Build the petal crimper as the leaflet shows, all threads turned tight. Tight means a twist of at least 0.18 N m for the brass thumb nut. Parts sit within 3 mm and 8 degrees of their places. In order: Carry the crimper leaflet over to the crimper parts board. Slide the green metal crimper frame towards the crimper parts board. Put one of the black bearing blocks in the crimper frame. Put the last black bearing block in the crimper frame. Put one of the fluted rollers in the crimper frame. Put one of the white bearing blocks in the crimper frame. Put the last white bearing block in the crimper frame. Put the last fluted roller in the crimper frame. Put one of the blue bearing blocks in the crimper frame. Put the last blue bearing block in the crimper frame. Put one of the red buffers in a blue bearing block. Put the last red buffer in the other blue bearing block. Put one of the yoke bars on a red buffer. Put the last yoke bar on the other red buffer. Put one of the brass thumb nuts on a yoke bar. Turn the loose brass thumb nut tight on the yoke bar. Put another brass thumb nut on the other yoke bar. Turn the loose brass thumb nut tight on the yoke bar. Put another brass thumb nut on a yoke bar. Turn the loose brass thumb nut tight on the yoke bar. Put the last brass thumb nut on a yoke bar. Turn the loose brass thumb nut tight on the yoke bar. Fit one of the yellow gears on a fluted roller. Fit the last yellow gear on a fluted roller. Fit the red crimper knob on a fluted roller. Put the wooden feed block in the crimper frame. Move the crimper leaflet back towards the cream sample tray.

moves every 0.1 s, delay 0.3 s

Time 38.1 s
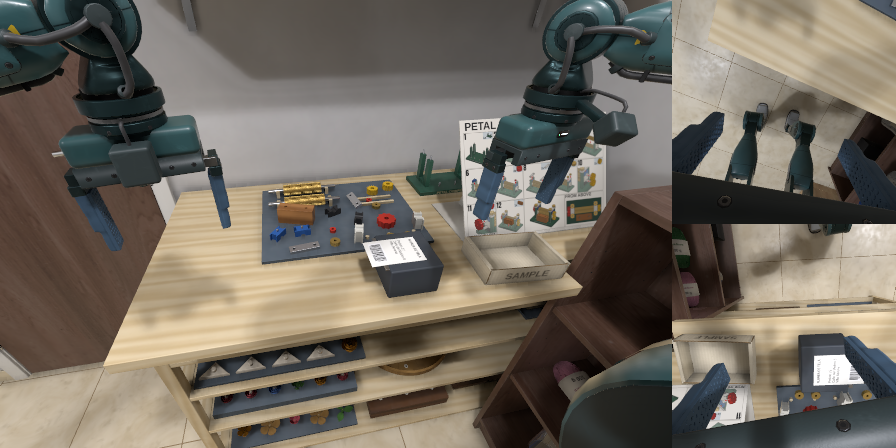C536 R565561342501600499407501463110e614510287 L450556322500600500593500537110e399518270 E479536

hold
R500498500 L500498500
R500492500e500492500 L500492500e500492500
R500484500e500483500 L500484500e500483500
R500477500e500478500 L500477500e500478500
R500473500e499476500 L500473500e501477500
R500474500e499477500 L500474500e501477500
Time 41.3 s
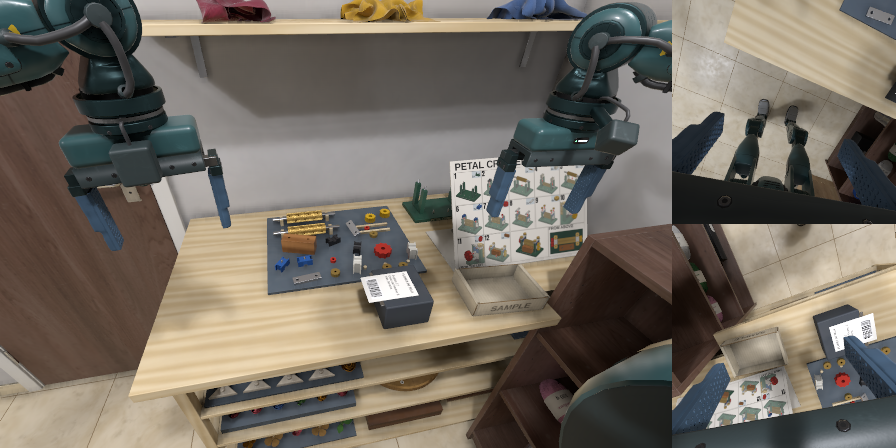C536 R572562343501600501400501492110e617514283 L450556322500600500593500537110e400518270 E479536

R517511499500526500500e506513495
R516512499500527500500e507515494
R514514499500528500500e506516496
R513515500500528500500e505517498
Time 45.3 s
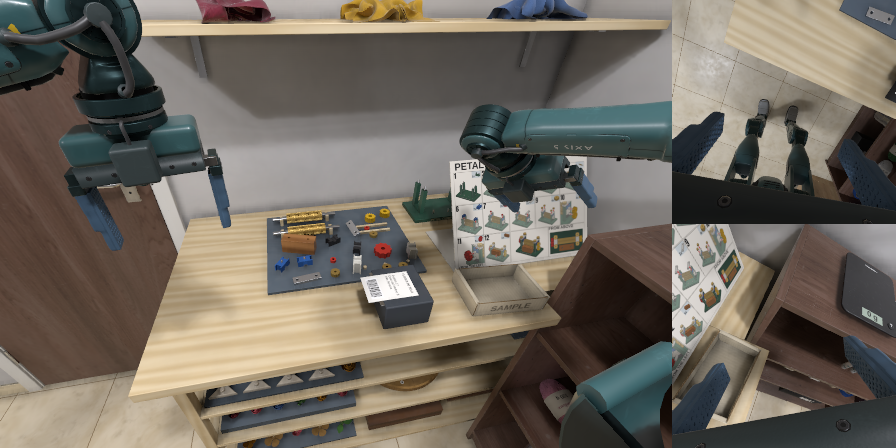C536 R597573365577563510551448432110e604521306 L450556322500600500593500537110e399517270 E479536

hold
hold
hold
B502497500
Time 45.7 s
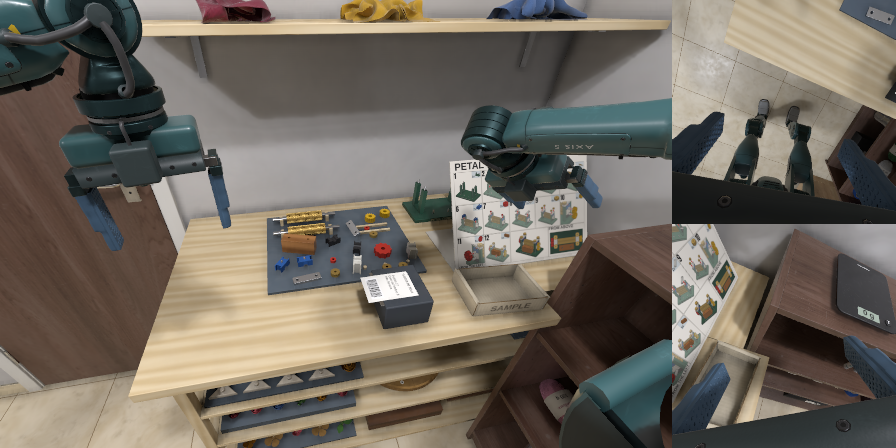C536 R599572365578561509547450427110e604519306 L450556322500600500593500537110e400517270 E479536

B506492500
B510486500
B514481500
B517477501
B520473501
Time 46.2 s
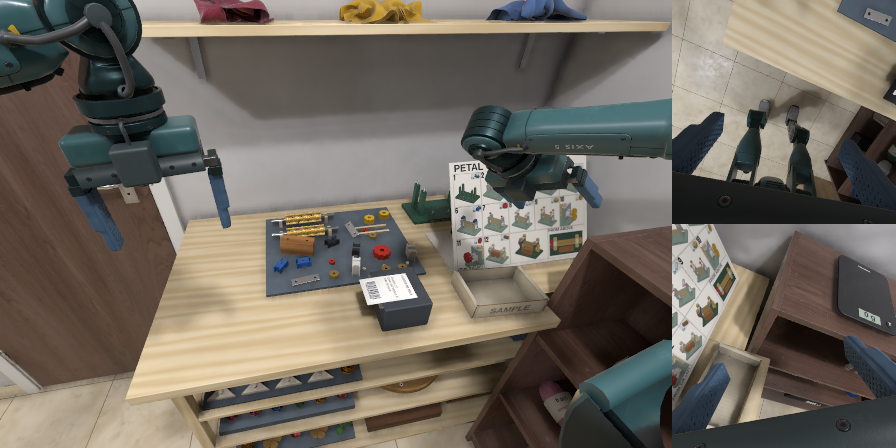C536 R599572365578561509547450427110e604520305 L450556322500600500593500537110e399518269 E479536

B522470501
B524467500
B526465501
B527463501
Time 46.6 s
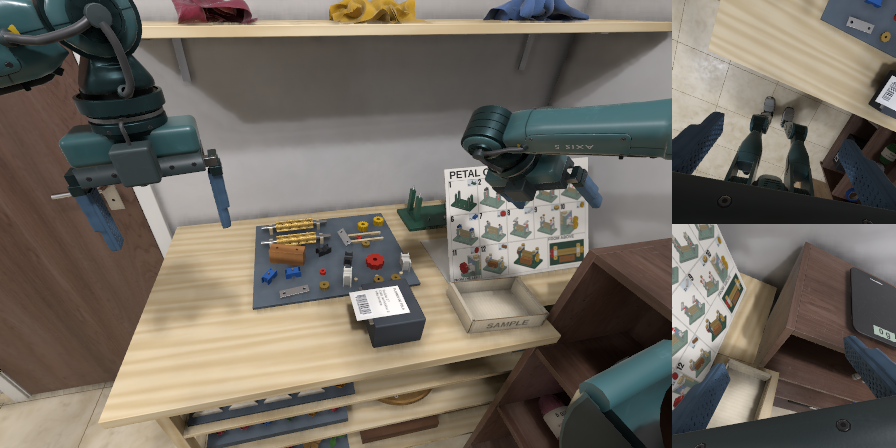C536 R599572365578561509547450427110e604520306 L450556322500600500593500537110e400518270 E479536

B527463501
B526464500
B525466500
B524467501
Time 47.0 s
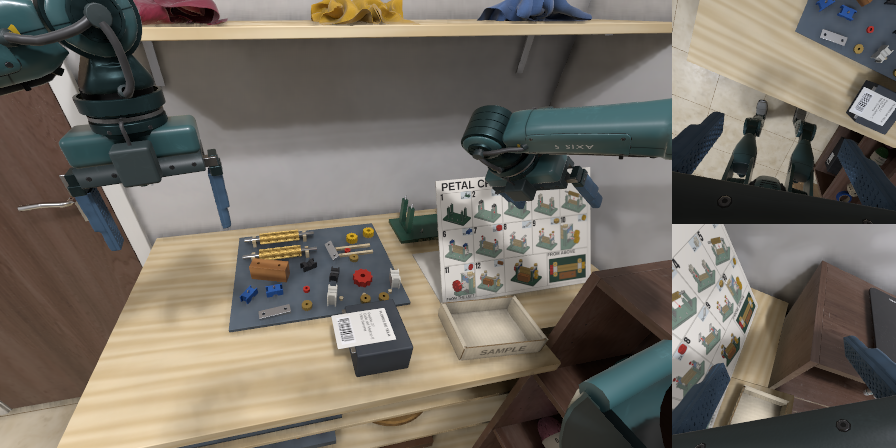C536 R599572365578561509547450427110e603520303 L450556322500600500593500537110e398517268 E479536

B522470501
B519473501
B516478500
B513482500
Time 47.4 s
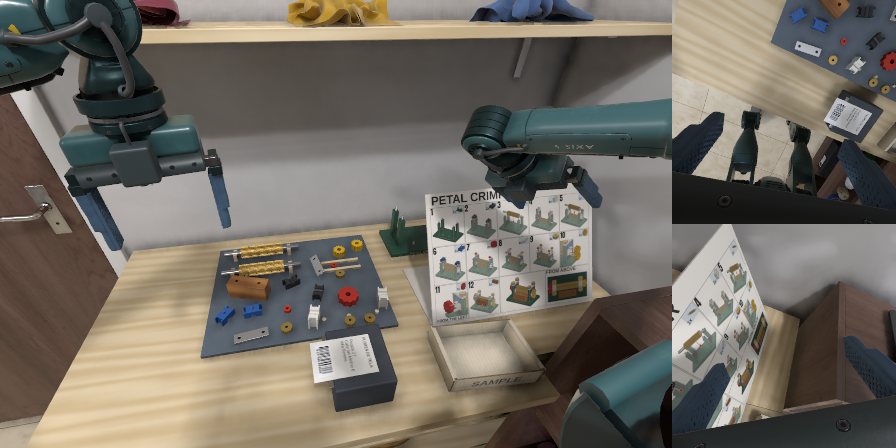C536 R599572365578561509547450427110e603520304 L450556322500600500593500537110e398517268 E479536

B510487500
B506493500
hold
hold
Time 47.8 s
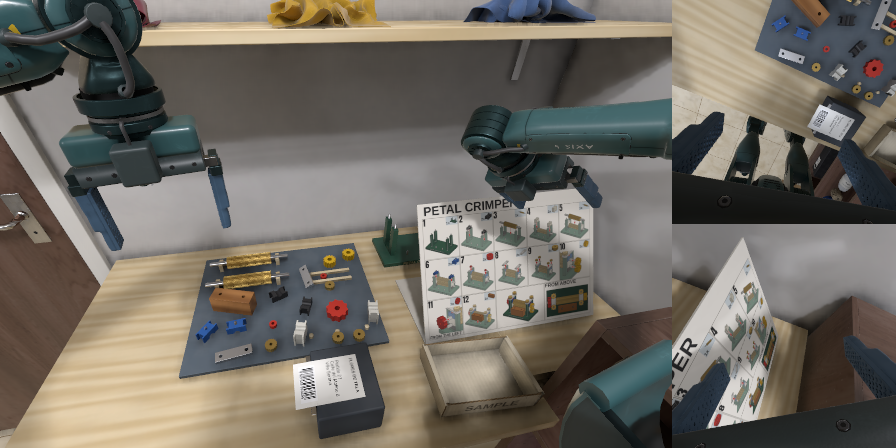C536 R599572365578561509547450427110e603519305 L450556322500600500593500537110e399517269 E479536

hold
hold
hold
hold
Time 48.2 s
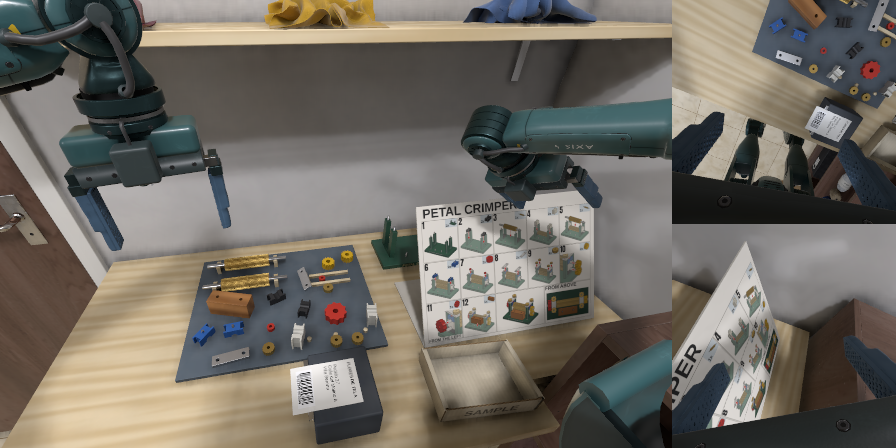C536 R599572365578561509547450427110e604520306 L450556322500600500593500537110e400517270 E479536

hold
R498499512500506500493e487502513 L490504491500497500500
R497500526500513500500e471502526 L478508482500494500500
R494500534499517500500 L466512474500492500500
R493500535500517500493 L460514469500491500500
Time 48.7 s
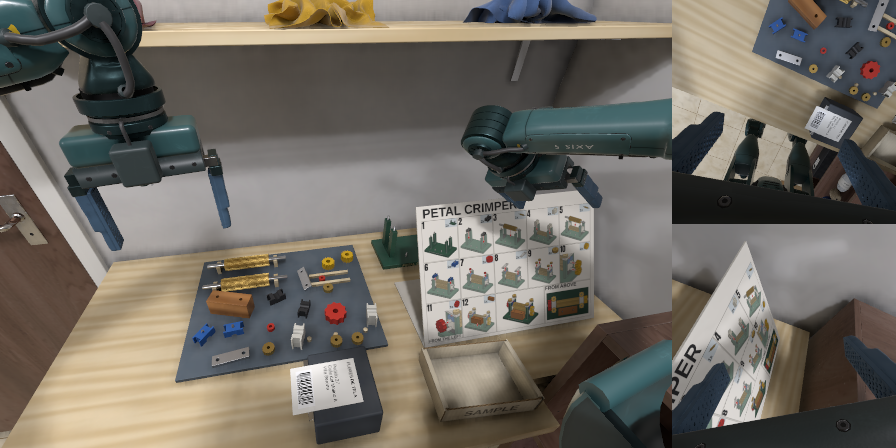C536 R599572365578561509547450427110e604520306 L450556322500600500593500537110e400517270 E479536

R494503531501516500500 L459515465500490500500
R495507527500514500493 L459515464499489500500
R497515518500509500500 L457515464499488500500e470510452
R498523509501504500493 L454516463499488500500
